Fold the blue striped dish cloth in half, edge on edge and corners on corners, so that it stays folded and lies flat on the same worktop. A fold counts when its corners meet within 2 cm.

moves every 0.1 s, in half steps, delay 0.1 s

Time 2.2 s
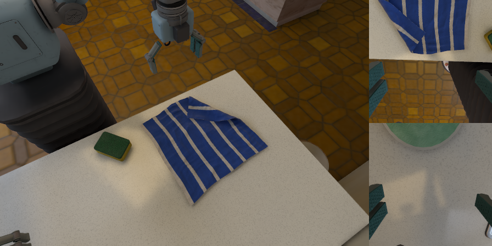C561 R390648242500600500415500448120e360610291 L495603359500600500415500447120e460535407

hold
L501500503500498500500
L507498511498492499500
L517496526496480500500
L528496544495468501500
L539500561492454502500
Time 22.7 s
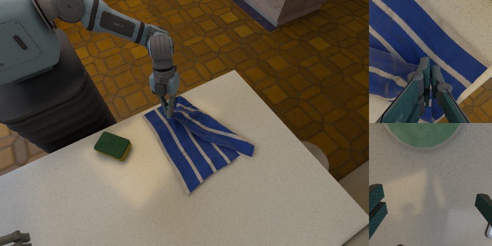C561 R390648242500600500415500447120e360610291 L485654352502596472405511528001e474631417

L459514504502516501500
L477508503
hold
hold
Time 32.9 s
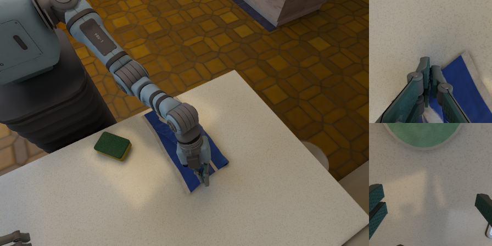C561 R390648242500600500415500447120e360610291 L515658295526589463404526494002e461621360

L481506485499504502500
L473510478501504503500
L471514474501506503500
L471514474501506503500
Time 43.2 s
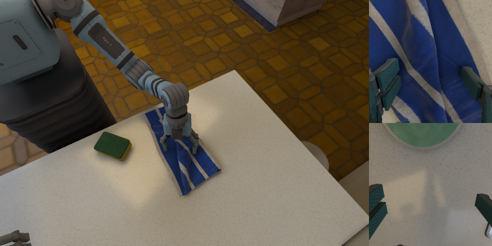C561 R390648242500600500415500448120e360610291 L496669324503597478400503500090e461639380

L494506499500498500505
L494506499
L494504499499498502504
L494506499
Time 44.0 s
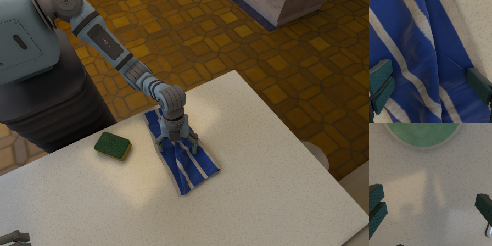C561 R390648242500600500415500447120e360610291 L494670324503597478400503498103e460640379

hold
L500492500497500501497
L500480500496500500490
L501468498493498501490
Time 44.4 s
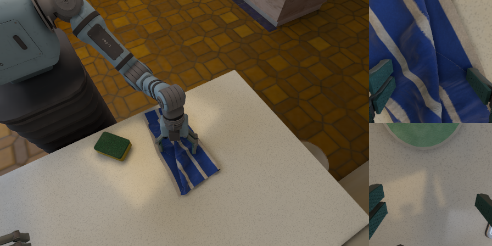C561 R390648242500600500415500447120e360610291 L494669323503597477400503498098e460640380

L501462494493496501484
L504468481497490501500
L507476467505484499471
L508482458509480500500
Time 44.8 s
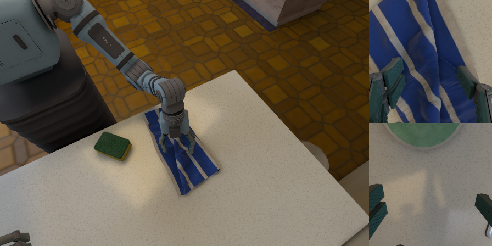C561 R390648242500600500415500448120e360610290 L495663321505597474400503493075e462638379

L508484458507480499476
L506488465502482497500
L505492475500486496500
L501496489
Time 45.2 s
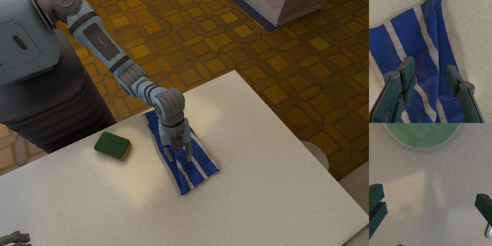C561 R390649242500600500415500447120e360610291 L497660313509598480402504479046e459632367

hold
L500498500
hold
L501502498
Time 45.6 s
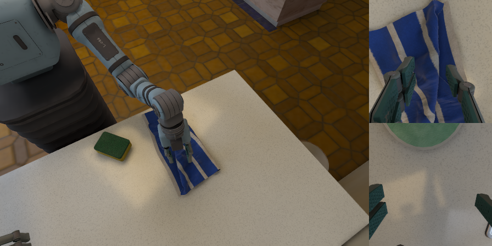C561 R390648242500600500415500447120e360610291 L497660312509597479403505478046e459632366

L498510499502500497500
L498520499504500493500
L497526501506500490500
L499530502505500487500
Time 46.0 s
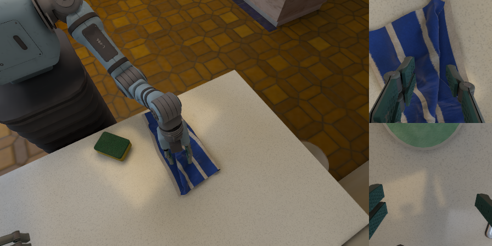C561 R390648242500600500415500448120e360610291 L496663312513597482403509478046e456634366

L507522504503500490500
L516514509503498495500
L524504511
L525500512
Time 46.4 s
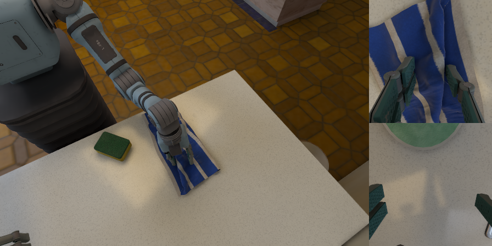C561 R390648242500600500415500447120e360610291 L499667313518597484404514478046e456635367

L523500513499500502500
L519502511498500503500
L516504509496500507500
L509506505494500510500
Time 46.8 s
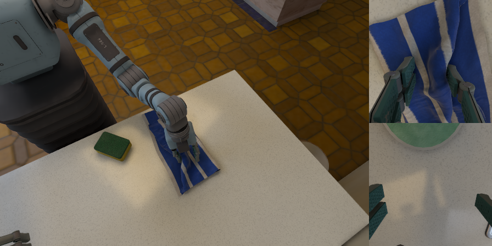C561 R390648242500600500415500447120e360610291 L503667315515597483403511478046e459633369

L505506503494500510500
L502504501495500509500
L502504501
hold
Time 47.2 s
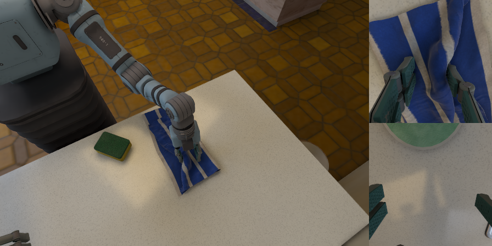C561 R390648242500600500415500448120e360610291 L504668316509597480403505477045e462632370

hold
L498502499501500498500
L497498501502500497500
L494496506502500497500
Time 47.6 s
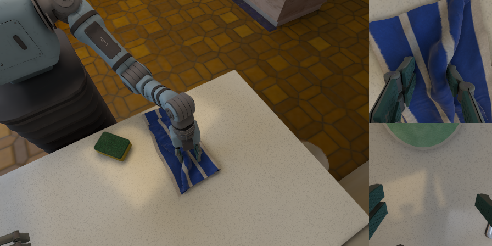C561 R390648242500600500415500447120e360610291 L504668316510597480403506477046e462632370

L493494512502500497500
L490496517
L486500520
L488504516499500502500
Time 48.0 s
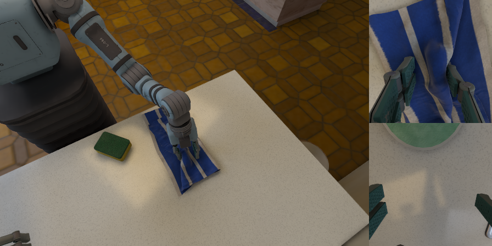C561 R390648242500600500415500447120e360610291 L502667318513597481403508477046e461635372

L493506512498500503500
L499506506499500506500
L501506503499500506500
L502506501
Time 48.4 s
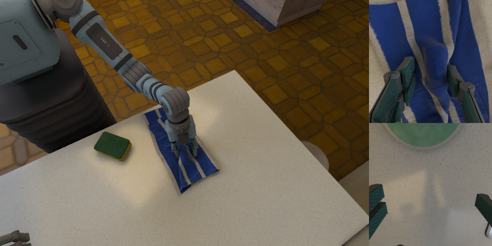C561 R390648242500600500415500448120e360610291 L501668320510597480403505477046e461636375

hold
hold
L502500501498502503500
L502496501495502509500
L503492502495506513500
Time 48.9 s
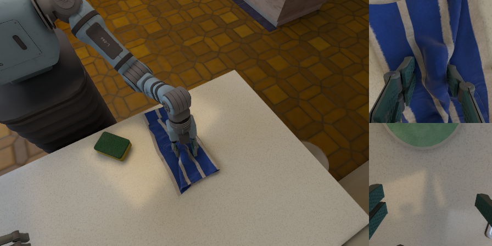C561 R390648242500600500415500448120e360610291 L501667321509597479403504477046e462636375

L502488504495510513500
L498490503496518507500
L494496506498526503500
L494500506500528500500
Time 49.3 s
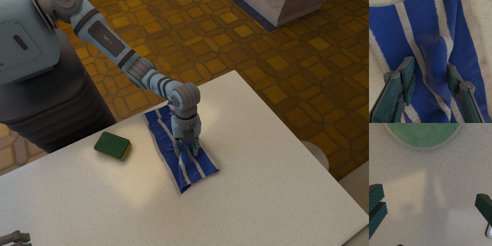C561 R390648242500600500415500447120e360610291 L502666321498597475401495487046e465633377

L495502504502522497500
L496506502502514492500
L497510501501508489500
L497512501501502489500
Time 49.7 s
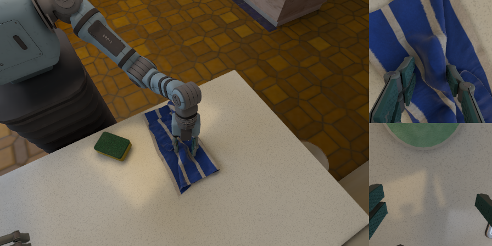C561 R390648242500600500415500447120e360610291 L501667322498597477400499501046e464634377

L497508501502500492500
hold
L500506500
hold
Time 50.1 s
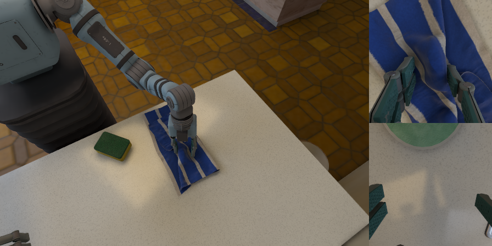C561 R390648242500600500415500448120e360610291 L500667322503597477400503502045e463635377

hold
hold
L498506499501498498504
L497506498501496498510
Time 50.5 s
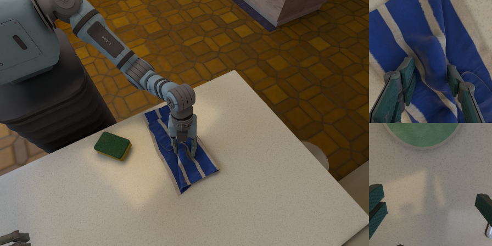C561 R390648242500600500415500447120e360610291 L500667322503597478400503502046e463635377

L494506499500494500500
L494506499500494500507
L494506499500496500500
L494506499500496500506
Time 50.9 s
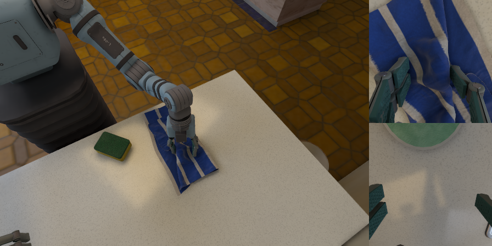C561 R390648242500600500415500447120e360610291 L499668322504597478400504498061e462637377

L492506498499496502500
L493506496499496502505
L492506498501496503500
L494506499502496501500
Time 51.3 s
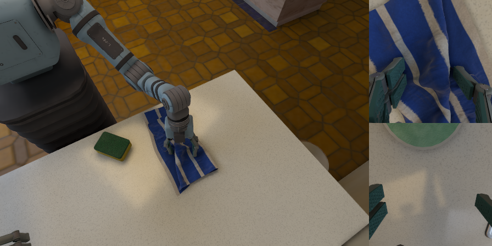C561 R390648242500600500415500447120e360610291 L498668321504597478400504496073e462637377

hold
hold
hold
L497506498499498502505
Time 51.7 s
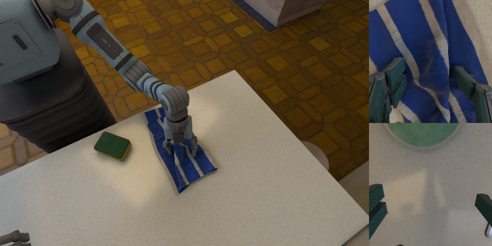C561 R390648242500600500415500447120e360610291 L497668321505597478400504495073e461638377

L495506497498498503510
L494506499499498502500
L494506499499498502504
L492506498
